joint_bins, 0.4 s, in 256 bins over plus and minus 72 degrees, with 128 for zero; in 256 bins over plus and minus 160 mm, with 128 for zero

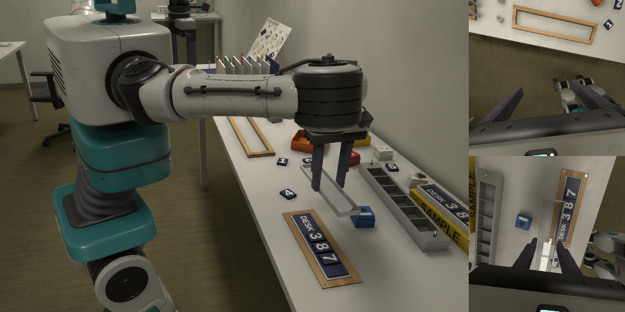R joints 110 63 -115 109 -84 80 -28, 430 -318 102, 1 0 -100, -95 31 -1, 51. L joints -16 125 33 124 -55 81 -134, 337 283 244, 0 0 -100, 0 -100 0, 128. Torso joints 389. Base. Camera -151 -855 568, 46 76 -46, 86 -51 0

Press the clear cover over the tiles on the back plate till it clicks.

126 158 124 145 114 129 121 81 128 128 128 128 128 128 128 255 128 128 128 128
